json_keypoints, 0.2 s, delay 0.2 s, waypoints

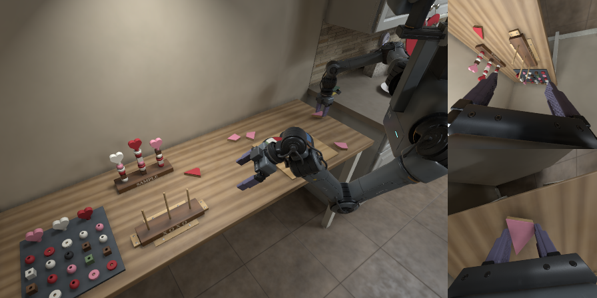R 276 -588 37, 0 0 -100, -70 71 0, 46. L 578 333 298, 70 11 -71, -27 95 -12, 94. Base. Camera 455 923 903, 23 -73 -64, -96 -29 -1
{"right": {"points": [275.2, -588.5, 157.0, 298.9, -611.8, 37.0, 252.5, -564.6, 36.9]}, "left": {"points": [495.0, 319.4, 383.4, 562.9, 387.0, 291.3, 593.9, 278.1, 304.9]}, "base": [0.0, 0.0, 0.000]}

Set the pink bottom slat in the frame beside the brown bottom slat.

{"right": {"points": [280.6, -550.4, 187.6, 304.3, -567.6, 67.7, 257.5, -533.1, 67.5]}, "left": {"points": [494.9, 319.2, 383.3, 562.9, 386.8, 291.3, 593.9, 277.9, 304.9]}, "base": [0.3, 0.3, 0.000]}
